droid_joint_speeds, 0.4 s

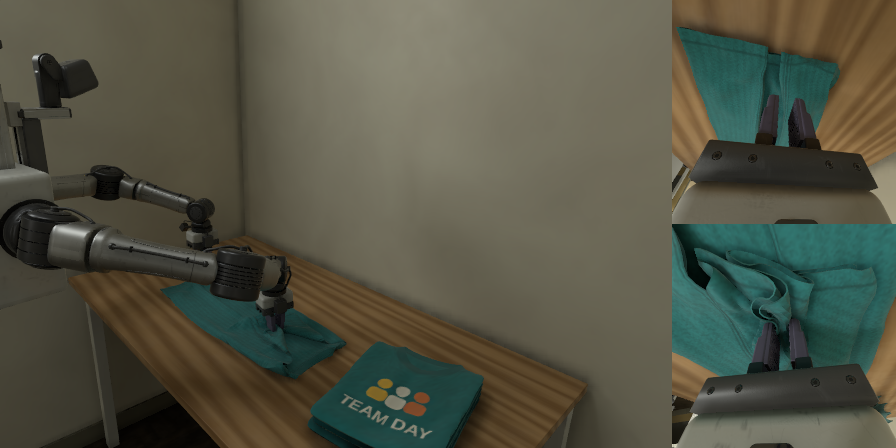R joints 75 54 -98 91 79 -69 -33, 536 -350 26, 3 0 -100, 95 -30 3, 16. L joints 87 18 -104 77 91 -75 -38, 591 65 101, 0 0 -100, 99 -13 0, 16. Torso joints 272. Base. Camera -271 -1211 690, 75 60 -29, 63 -77 3

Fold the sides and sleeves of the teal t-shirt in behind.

[0.02, 0.02, 0.01, 0.01, 0.02, -0.03, -0.03, 0.72, 0.00, 0.00, 0.00, 0.00, 0.00, 0.00, 0.00, 0.83, 0.000, 0.000, 0.000, 0.000]
